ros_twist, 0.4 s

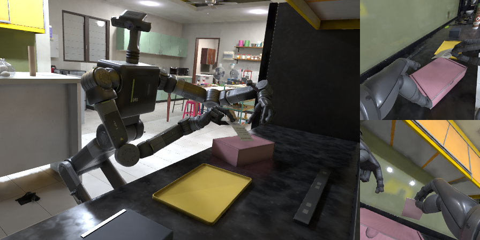R 541 43 154, 98 -9 -20, 19 -9 98, 0, tips 15 41 124, 23 52 125, 6 54 125, -10 43 56, -22 41 51. L 613 193 136, -21 -46 -86, -71 68 -19, 96, tips 15 12 123, 24 -106 124, 7 -105 125, -10 -40 66, -21 -39 60. Base. Camera 842 -918 371, -48 85 -23, 86 51 8

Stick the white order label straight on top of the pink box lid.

right_twist: {linear: {x: 0.049, y: 0.112, z: -0.022}, angular: {x: 0.00, y: -0.01, z: -0.01}}
right_gripper: {position: 0.000}
right_thumb: {thumb_x: 0.000, thumb_y: 0.000, thumb_z: 0.000}
right_index: {index_x: 0.000, index_y: 0.000, index_z: 0.000}
right_middle: {middle_x: 0.000, middle_y: 0.000, middle_z: 0.000}
right_ring: {ring_x: 0.000, ring_y: 0.000, ring_z: 0.000}
right_little: {little_x: 0.000, little_y: 0.000, little_z: 0.000}
left_twist: {linear: {x: 0.001, y: 0.000, z: -0.001}, angular: {x: 0.00, y: 0.00, z: 0.00}}
left_gripper: {position: 0.096}
left_thumb: {thumb_x: 0.000, thumb_y: 0.000, thumb_z: 0.000}
left_index: {index_x: 0.000, index_y: 0.000, index_z: 0.000}
left_middle: {middle_x: 0.000, middle_y: 0.000, middle_z: 0.000}
left_ring: {ring_x: 0.000, ring_y: 0.000, ring_z: 0.000}
left_little: {little_x: 0.000, little_y: 0.000, little_z: 0.000}
cmd_vel: {linear: {x: 0.000, y: 0.000}, angular: {z: 0.000}}
